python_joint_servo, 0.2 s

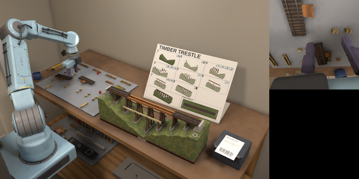R joints -64 45 -56 98 23 71 54, 516 253 87, 0 0 -100, -98 -17 0, 46. Torso joints 512. Base. Camera -320 -878 851, 64 53 -55, 63 -78 -2
arm.servo_j([-1.124, 0.784, -0.972, 1.718, 0.400, 1.234, 0.949])
arm.gripper.move(0.046)
torso.move(0.512)
base.move(0.000, 0.000, 0.000)

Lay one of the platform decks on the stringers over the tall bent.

arm.servo_j([-1.139, 0.861, -0.943, 1.611, 0.420, 1.270, 1.005])
